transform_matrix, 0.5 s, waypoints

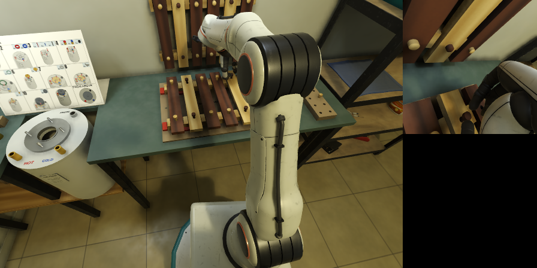R 738 -21 62, -5 -13 -99, 69 -72 6, 11, tips 24 44 154, 25 90 157, 9 62 101, -14 58 89, -30 56 80. Camera 15 154 603, 58 -2 -82, -3 -100 0
matrix: 0.720 0.692 -0.052 0.738 0.682 -0.719 -0.133 -0.021 -0.129 0.060 -0.990 0.062; gripper: 0.011; thumb: 0.024 0.044 0.154; index: 0.025 0.090 0.157; middle: 0.009 0.062 0.101; ring: -0.014 0.058 0.089; little: -0.030 0.056 0.080

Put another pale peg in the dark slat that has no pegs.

matrix: 0.721 0.691 -0.052 0.719 0.681 -0.720 -0.133 -0.084 -0.129 0.060 -0.990 0.101; thumb: 0.025 0.043 0.154; index: 0.024 0.089 0.156; middle: 0.009 0.062 0.104; ring: -0.014 0.057 0.093; little: -0.030 0.056 0.084
